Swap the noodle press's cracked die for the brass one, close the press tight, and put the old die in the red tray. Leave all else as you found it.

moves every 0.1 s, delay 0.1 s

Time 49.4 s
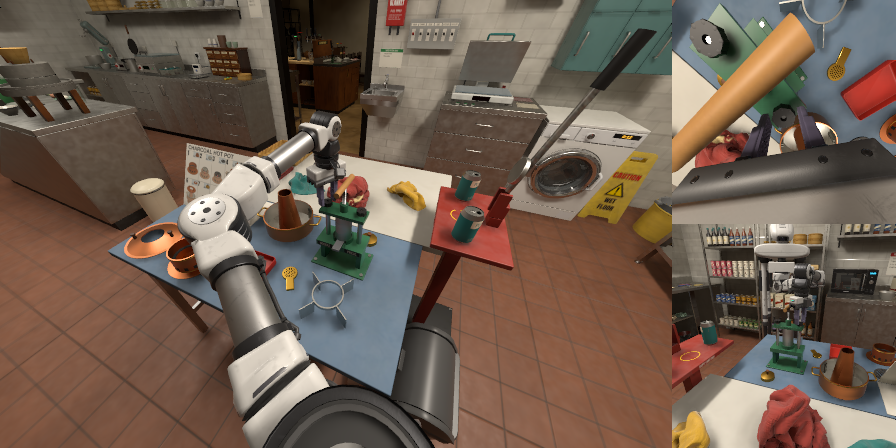C541 R497607402500600500416500445037e454563324 E507541

hold
R500500500500496500500
R500500500500474500500
R500500500500451500500
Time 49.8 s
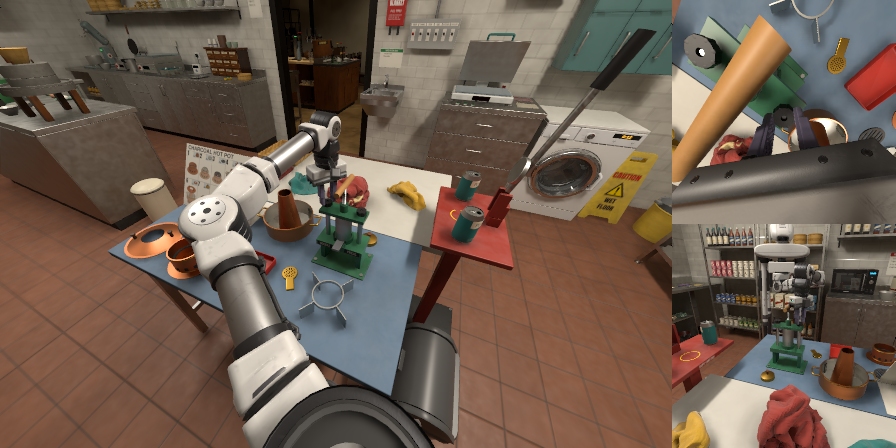C541 R497607402500600500415500447028e454564324 E507541

R500500500500438500500
R500500500500436499500
R500500500500435499500
R500500500500435499500
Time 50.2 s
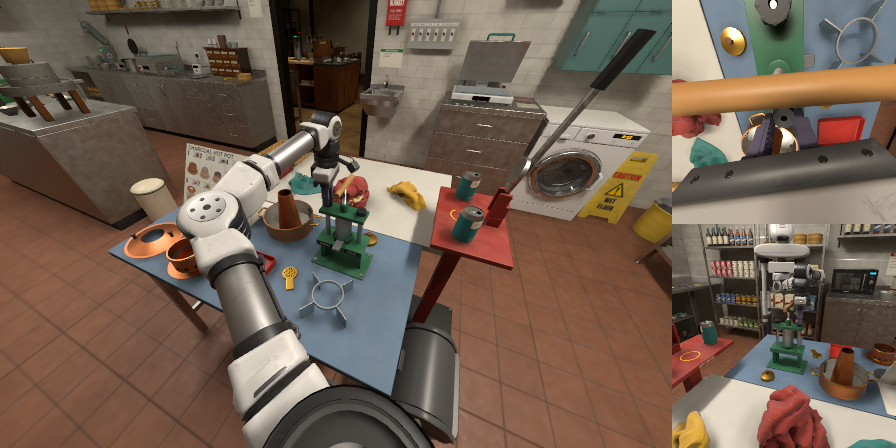C541 R497607402500600500482500402028e454562324 E507541

R500500500500435500500
R500500499500435500500
R500500499500435500500
R500500499500435499500
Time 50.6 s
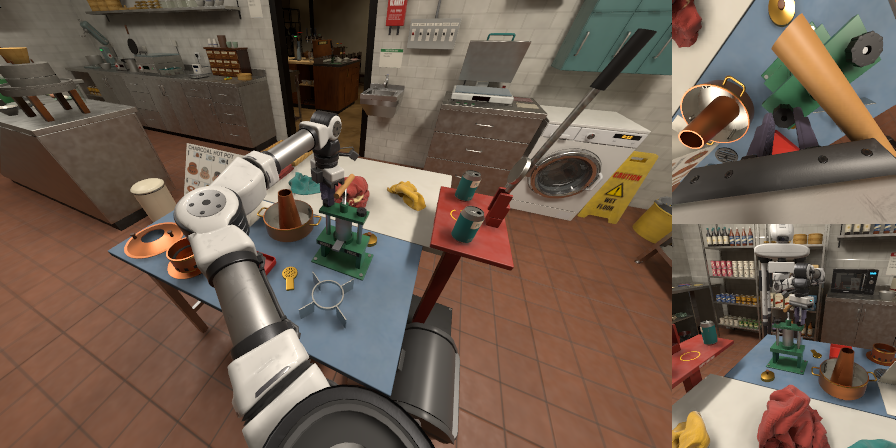C541 R497607402500600500566500425027e454559323 E507541

R500500499500435499500e500497500
R500500499500435499500
R500500499499435499500
R500500499499435499500
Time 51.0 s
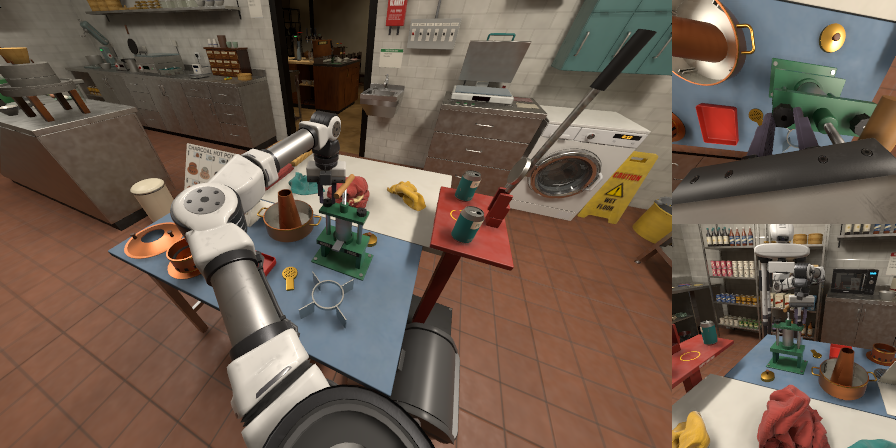C541 R497607402500600501600500505027e454557322 E507541

R500500499499435499500
R500500499500435499500
R500500500500435499500
R500500500500435499500
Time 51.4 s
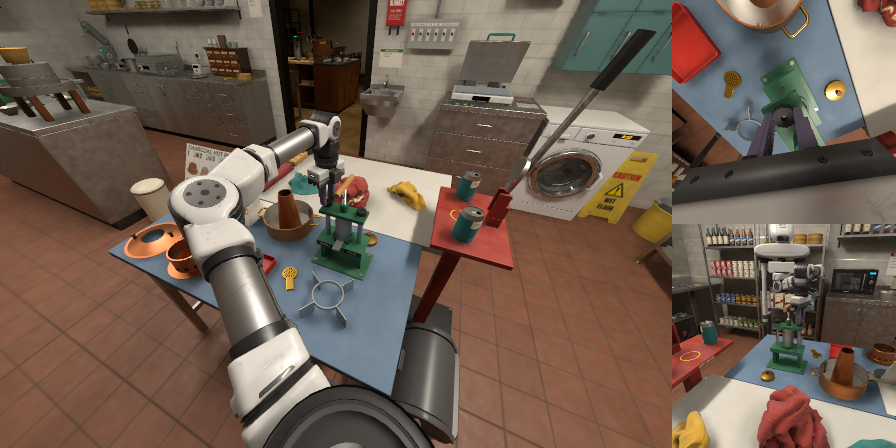C541 R497607402500600501558500581027e455554322 E507541

R500500500500435499500
R500500500500435499500
R500500500500435499500
R500500500500439499510
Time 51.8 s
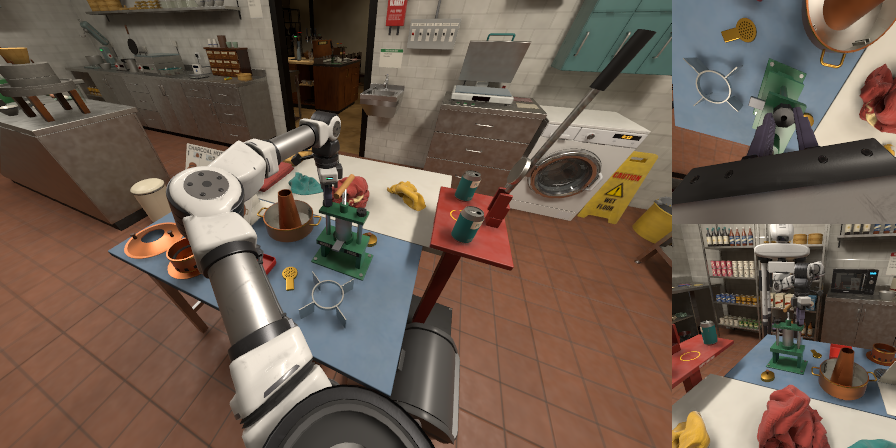C541 R497607402500600500473500596027e456550321 E507541

R500500500500460500500
R500500500500483500500
hold
hold
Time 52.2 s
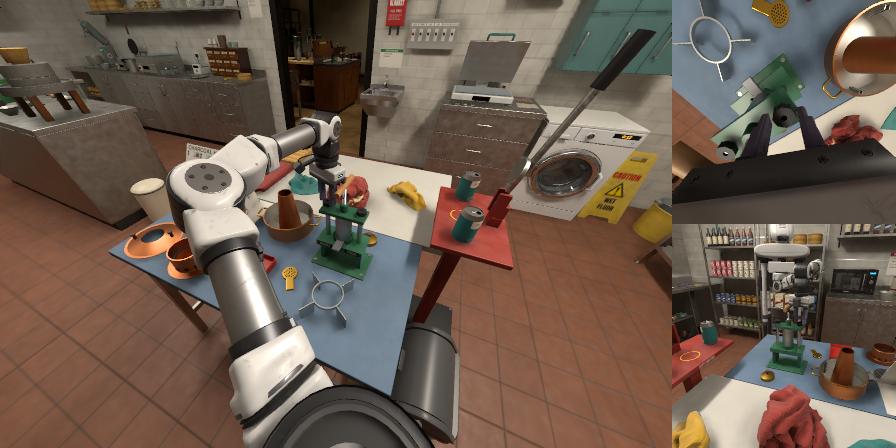C541 R497607402500600500432500573037e458547320 E507541

hold
R500500500500525500500
R500500500500550500500
R500500500500564500500
R500500500500565501500
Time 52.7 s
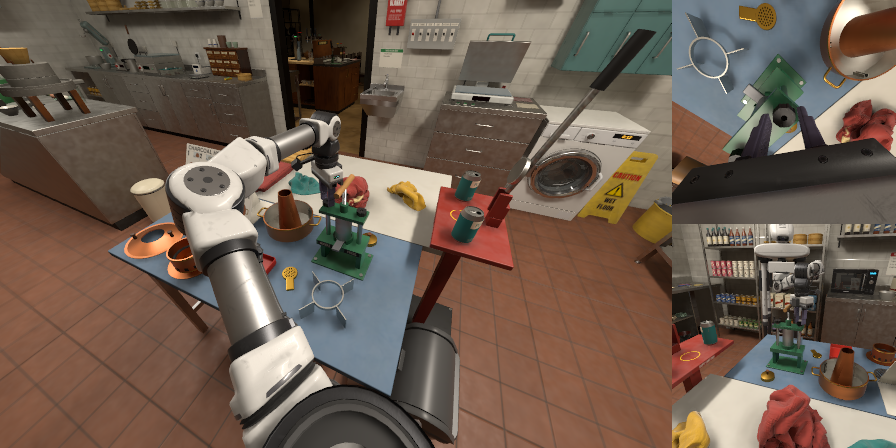C541 R497607402500600500459500591037e457549321 E507541

R500500500500565501500
R500500500500565501500
R500501500500565500500
R500500500500565500500
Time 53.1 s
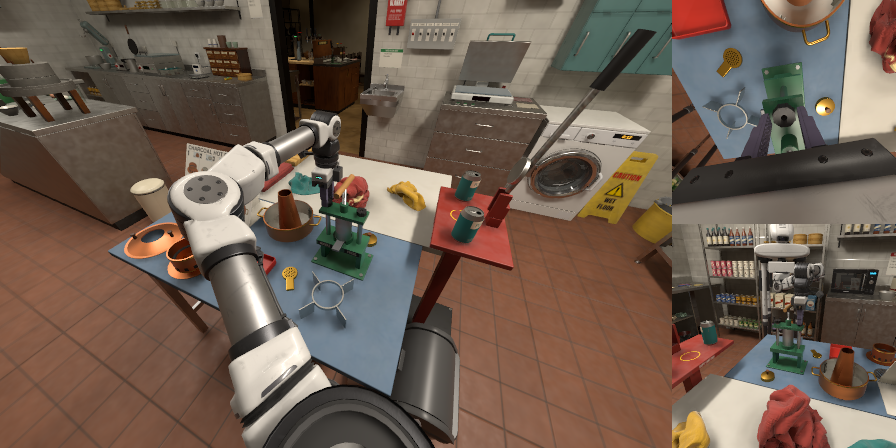C541 R497607402500600500545500589037e456553322 E507541

R500500500500565500500
R500500500500565500500
R500501500500565500500
R500500500501565501500
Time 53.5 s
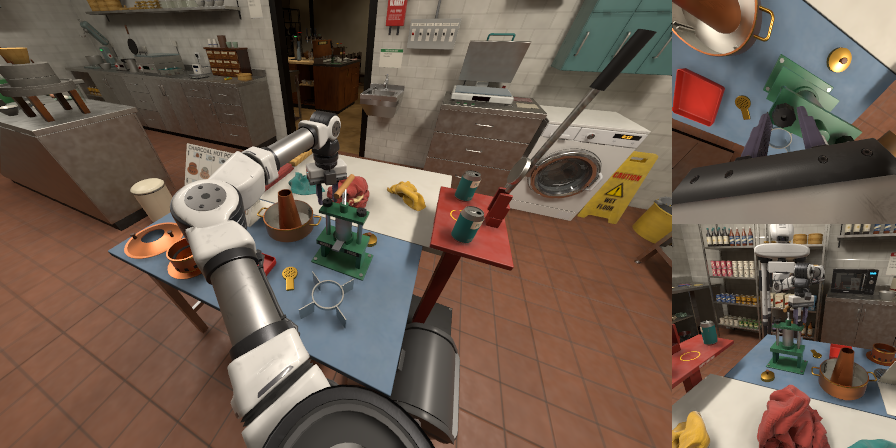C541 R497607402500600500598500520037e455556322 E507541

R501500500501565500500
R500500500500565500500
R500501500500565501500
R500500500500565501500
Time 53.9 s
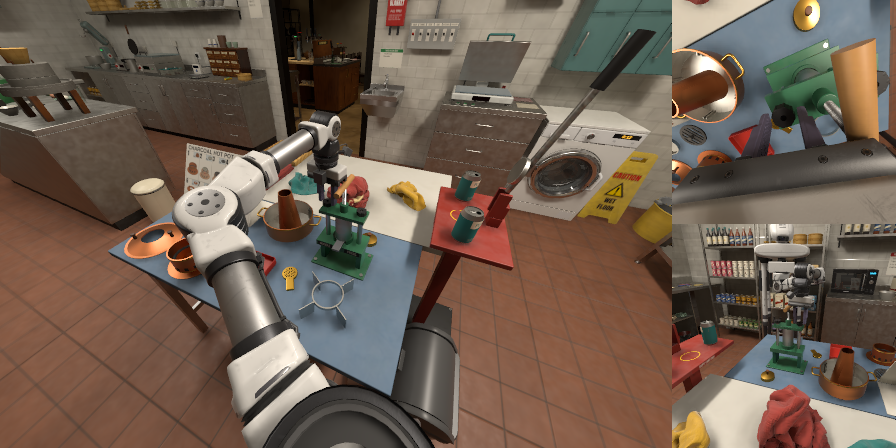C541 R497607402500600500577500436037e454559323 E507541

R500499500500565500500
R500500500500565500500
R500501500500565500500
R500501500500565501500
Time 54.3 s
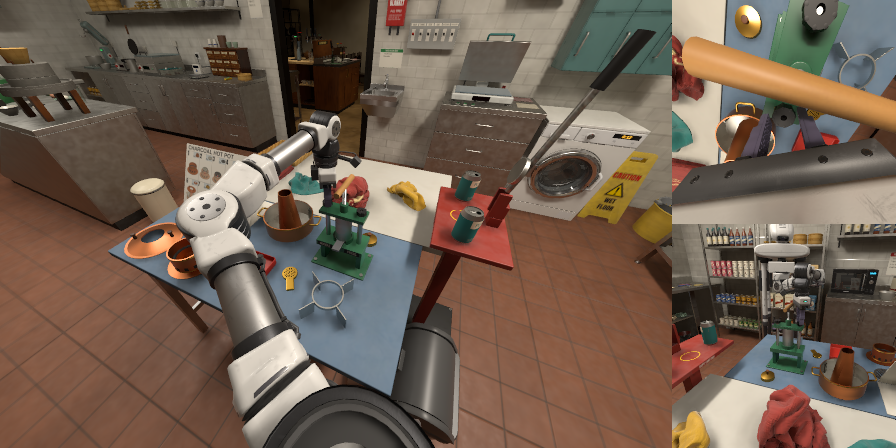C541 R497607402500600500497500400037e454562324 E507541

R500500500500565501500
R500500500500561500480
R500500500500540500500
hold
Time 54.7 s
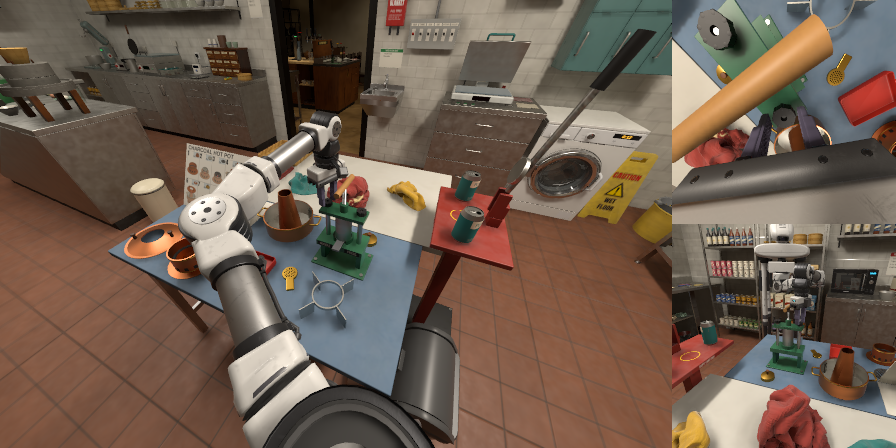C541 R497607402500600500421500439037e454563324 E507541

hold
R500500499500500500500
hold
R500500499500496500500
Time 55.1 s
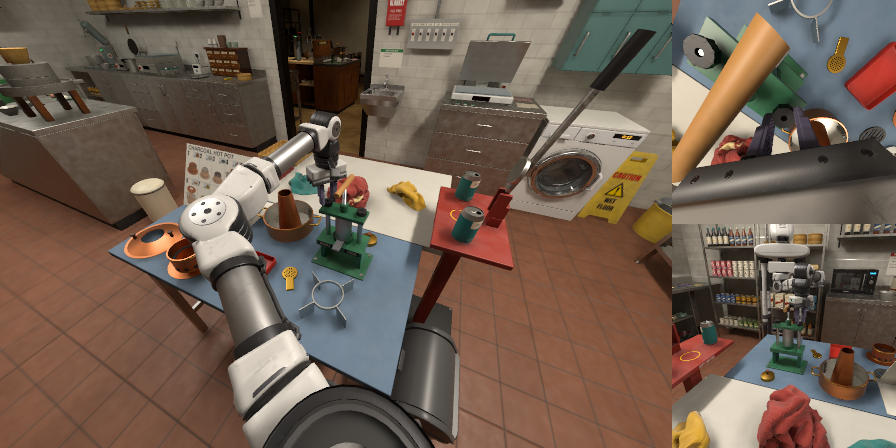C541 R497607402500600500413500451028e454564324 E507541

R500500500500475500500
R500500500500452500500
R500500499500438500500
R500500499500435499500
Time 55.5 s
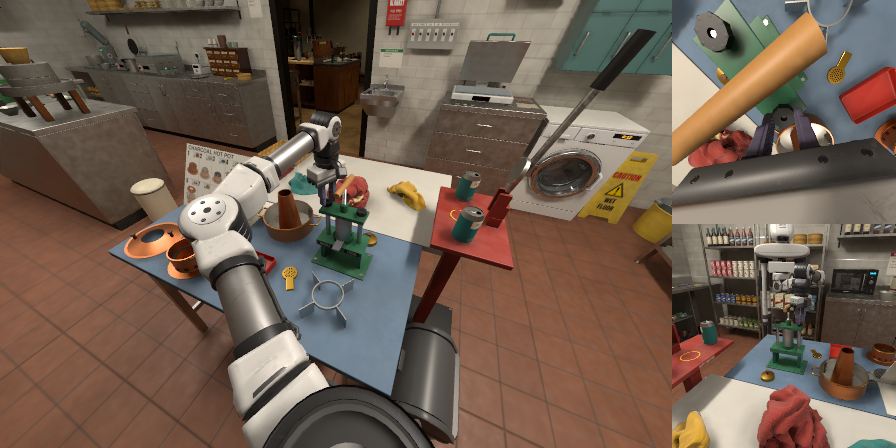C541 R497607402500600500433500426028e454563324 E507541

R500500499500435499500
R500500500500435499500
R500500500500435499500
R500500500500435499500
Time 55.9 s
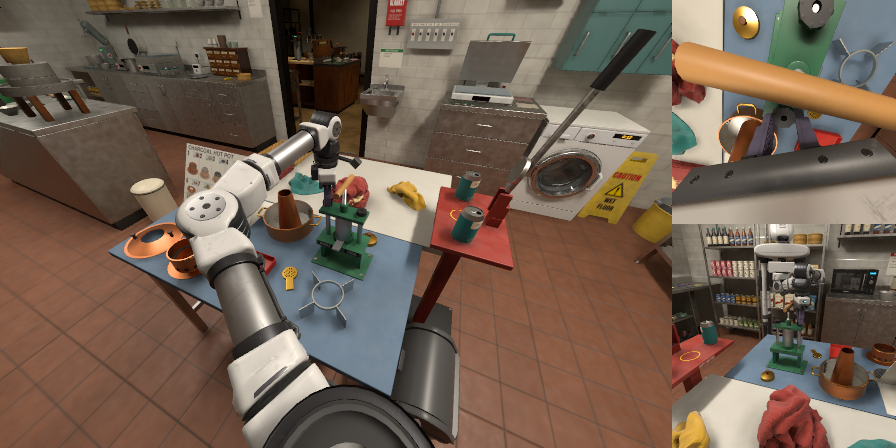C541 R497607402500600500516500401028e454561323 E507541

R500500499500435500500
R500500499500435500500
R500500500500435499500e500496499
R500500500500435499500
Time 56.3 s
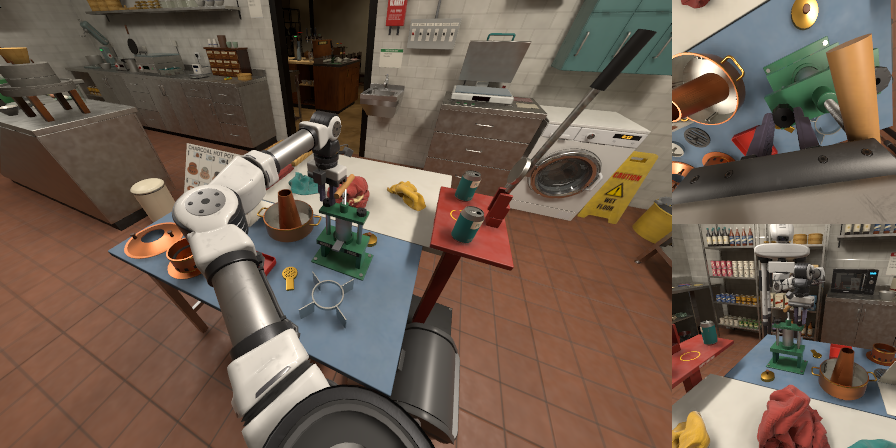C541 R497607402500600500587500451028e454558323 E507541

R500500500500435499500
R500500500499435499500
R500500500499435499500
R500500500500435499500
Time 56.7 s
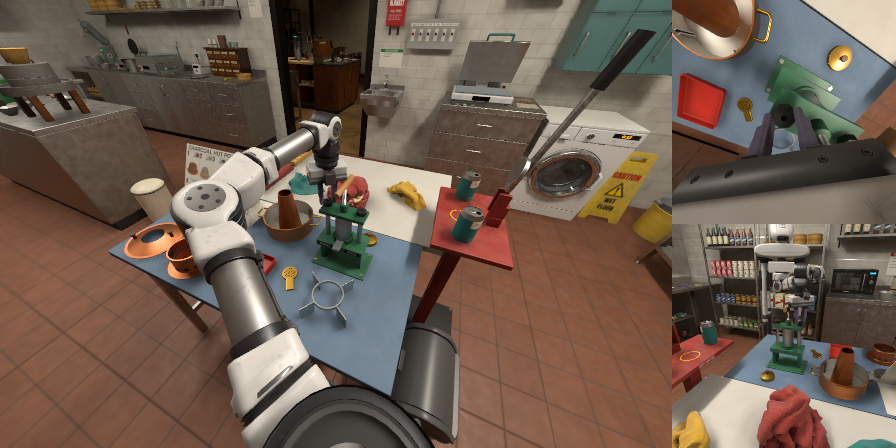C541 R497607402500600500593500537028e455556322 E507541

R500499500500435499500
R500499500500435499500
R500499500501435500500
R500499500501435500500
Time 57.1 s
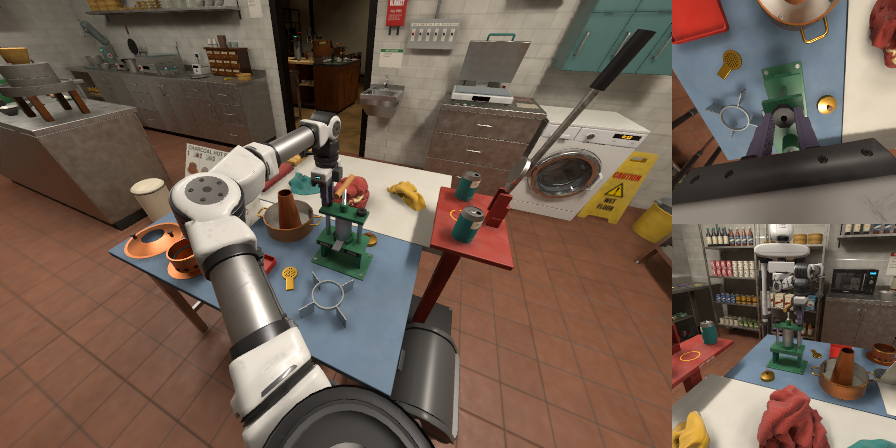C541 R497607402500600499529500596028e456552322 E507541

R500499500500435500500
R500499500500439499510
R500499500500460500509
R500499500500483500500
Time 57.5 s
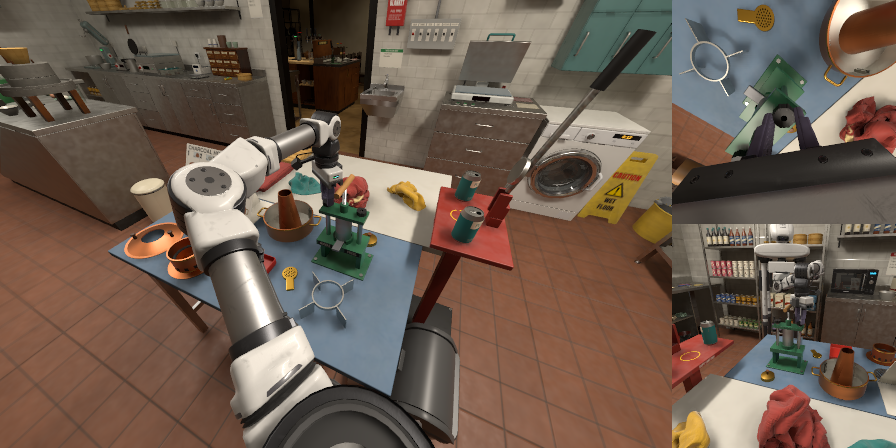C541 R497607402500600500444500583028e457548321 E507541

hold
hold
R500501500500500500500
hold
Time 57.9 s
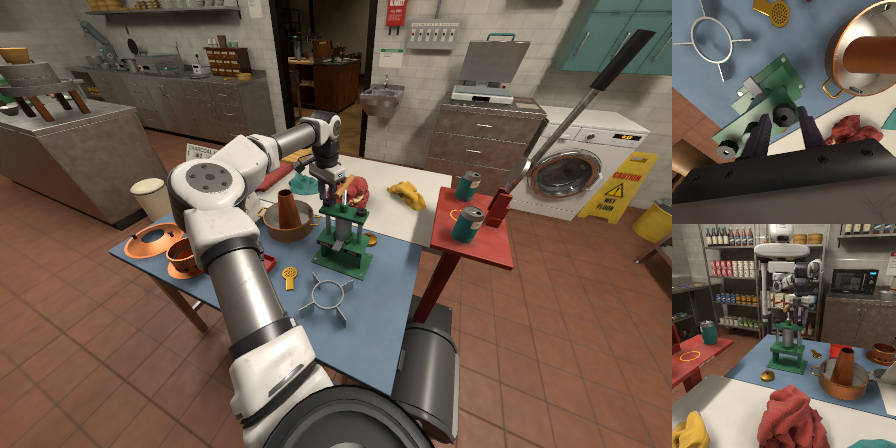C541 R497607402500600500432500574037e458547321 E507541

hold
hold
R500500500500525500500
R500500500500550500500
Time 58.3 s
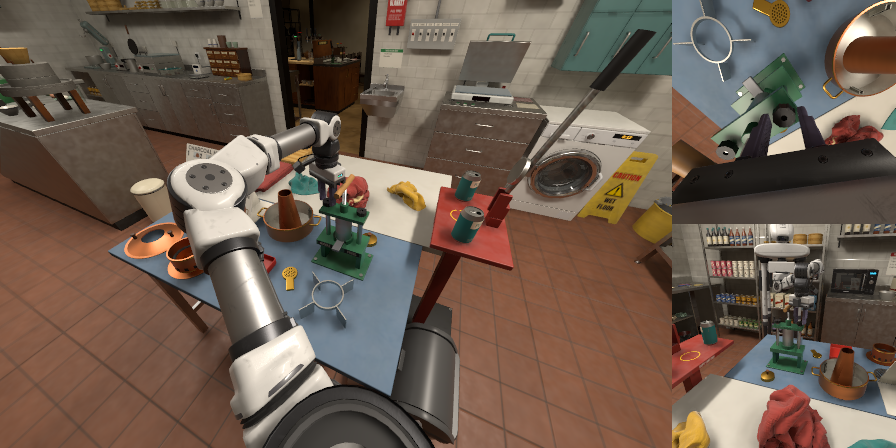C541 R497607402500600500433500575037e458547321 E507541

R500500500500564500500
R500500500500565501500
R500500500501565501500
R500500500501565500500
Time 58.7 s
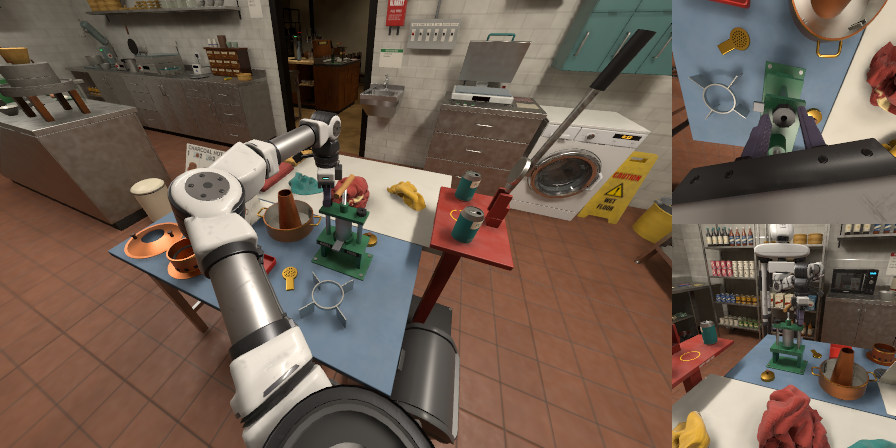C541 R497607402500600500514500599037e456551321 E507541

R500500499500565500500
R500500500500565500500
R500500500500565501500
R500501500500565500500
